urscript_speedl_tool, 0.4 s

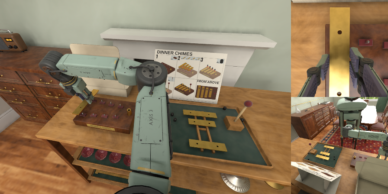R -318 431 490, 6 95 30, 98 0 -20, 36. Base. Camera 534, 0 65 76, 100 0 0

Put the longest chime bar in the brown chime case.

speedl(in_tool([-0.032, 0.008, 0.028, 0.01, 0.00, -0.02]), a=5)
rq_move(205)
set_base([0.000, 0.000, 0.000])
